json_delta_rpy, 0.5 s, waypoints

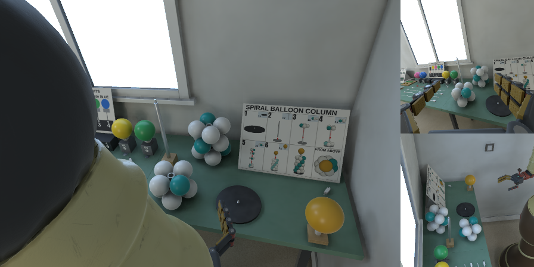R 407 -58 354, 69 72 -7, 71 -70 -13, 132. Camera 192 -329 822, 57 56 -60, 63 -77 -10

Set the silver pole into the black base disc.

{"arm": {"position": {"x": 11.3, "y": 7.4, "z": 13.2}, "rotation": {"roll": -4.0, "pitch": -1.7, "yaw": 3.3}, "grip": 0.70}}
